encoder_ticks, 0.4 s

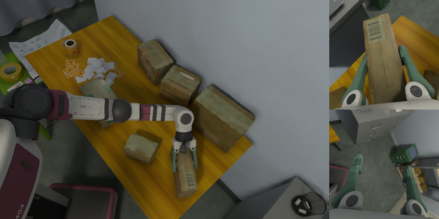R joints 45 135 130 -66 78 34, 299 -299 531, 63 -26 -73, 1 -94 35, 100. L joints 43 25 33 -111 82 -97, 562 175 129, 14 -69 -71, -98 -20 0, 69. Torso joints 783. Camera 435 -90 1025, 3 50 -86, 100 6 7
2557,3584,3526,1295,2940,2430,100,2537,2335,2425,786,2976,939,69,783

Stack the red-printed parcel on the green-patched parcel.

2565,3573,3536,1288,2948,2442,100,2537,2333,2415,786,2972,932,66,812
